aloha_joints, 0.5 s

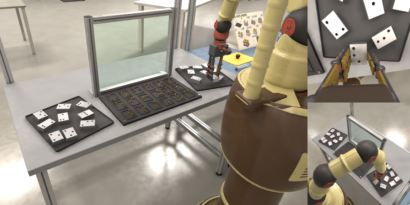R joints 5 30 32 100 0 18 -13, 528 -40 70, 0 0 -100, 14 -99 0, 41. Torso joints 359. Base. Camera -526 680 648, 80 -28 -54, -31 -95 4
[0.083, 0.521, 0.567, 1.740, -0.002, 0.314, -0.221, 0.31, 0.359, 0.000, 0.000, 0.000]

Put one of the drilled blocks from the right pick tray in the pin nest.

[0.009, 0.490, 0.559, 1.757, -0.001, 0.340, -0.178, 0.24, 0.359, 0.000, 0.000, 0.000]
